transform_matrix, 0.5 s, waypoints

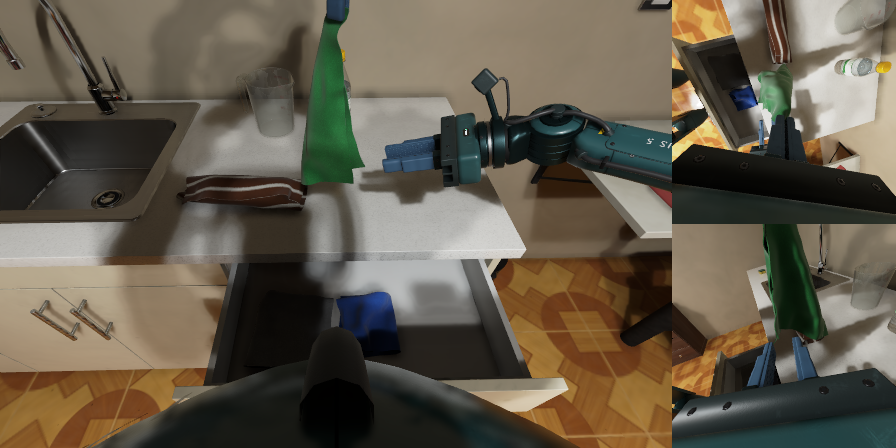R 513 -86 1106, 20 92 -32, 98 -21 1, 25. L 552 -2 1296, 17 1 -98, 89 -43 15, 2. Base. Head 0 48. Camera 108 0 1403, 67 0 -74, 0 -100 0
right matrix: 0.063 0.977 0.204 0.513 0.318 -0.213 0.924 -0.086 0.946 0.006 -0.324 1.106; gripper: 0.025
left matrix: 0.422 0.890 0.173 0.552 0.903 -0.430 0.005 -0.002 0.079 0.154 -0.985 1.296; gripper: 0.002
base: 0.000 0.000 0.000
head: 0.002 0.838

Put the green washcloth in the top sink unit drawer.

right matrix: 0.109 0.936 0.336 0.505 0.323 -0.352 0.878 -0.066 0.940 0.013 -0.340 1.108; gripper: 0.022
left matrix: 0.423 0.889 0.174 0.551 0.902 -0.431 0.006 -0.002 0.080 0.155 -0.985 1.296
base: -0.001 0.000 0.000
head: 0.002 0.836
